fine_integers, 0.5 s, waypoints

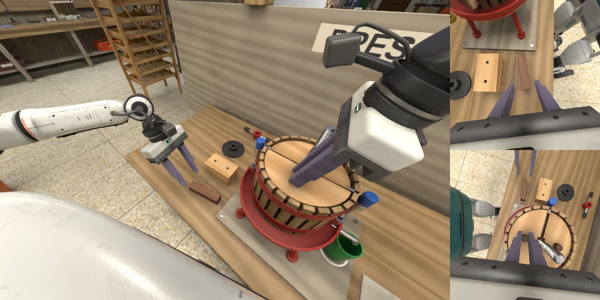R 352 -39 281, 4 24 -97, 99 -16 0, 17. L 362 259 89, -4 -40 -92, -100 9 0, 54. Base. Camera 143 31 529, 63 27 -73, 39 -92 0
35153,-3859,28063,-22633,-19167,-2799,1718,36231,25883,8880,18930,-20738,3983,5366,0,0,0

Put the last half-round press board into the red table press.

35156,-3833,27358,-22637,-19167,-2801,3418,36227,25889,8879,18930,-20738,3984,5366,-9,0,0
